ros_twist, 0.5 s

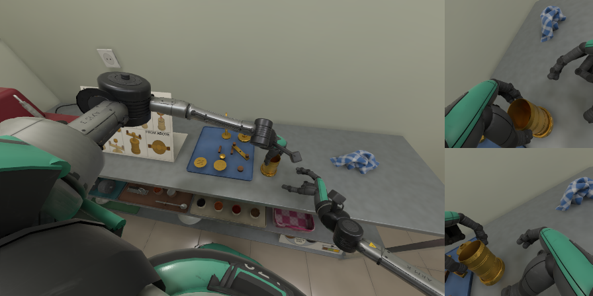R 455 -94 53, 36 79 -49, 91 -42 0, 83, tips 15 -2 125, 24 96 125, 6 96 125, -10 40 66, -21 39 60. L 496 -2 87, 0 0 -100, -91 43 0, 49, tips 15 -14 124, 24 -79 125, 6 -78 125, -10 -43 56, -22 -41 51. Base. Head 23 46. Camera 101 32 560, 59 27 -76, 39 -92 -2

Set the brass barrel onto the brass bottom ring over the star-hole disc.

right_twist: {linear: {x: 0.000, y: 0.000, z: 0.000}, angular: {x: 0.00, y: 0.00, z: 0.00}}
right_gripper: {position: 0.083}
right_thumb: {thumb_x: 0.000, thumb_y: 0.000, thumb_z: 0.000}
right_index: {index_x: 0.000, index_y: 0.000, index_z: 0.000}
right_middle: {middle_x: 0.000, middle_y: 0.000, middle_z: 0.000}
right_ring: {ring_x: 0.000, ring_y: 0.000, ring_z: 0.000}
right_little: {little_x: 0.000, little_y: 0.000, little_z: 0.000}
left_twist: {linear: {x: 0.002, y: 0.000, z: 0.001}, angular: {x: 0.00, y: -0.02, z: -1.26}}
left_gripper: {position: 0.034}
left_thumb: {thumb_x: 0.000, thumb_y: 0.000, thumb_z: 0.000}
left_index: {index_x: 0.000, index_y: 0.000, index_z: 0.000}
left_middle: {middle_x: 0.000, middle_y: 0.000, middle_z: 0.000}
left_ring: {ring_x: 0.000, ring_y: 0.000, ring_z: 0.000}
left_little: {little_x: 0.000, little_y: 0.000, little_z: 0.000}
cmd_vel: {linear: {x: 0.000, y: 0.000}, angular: {z: 0.000}}
head: {pan: 0.00, tilt: 0.00}
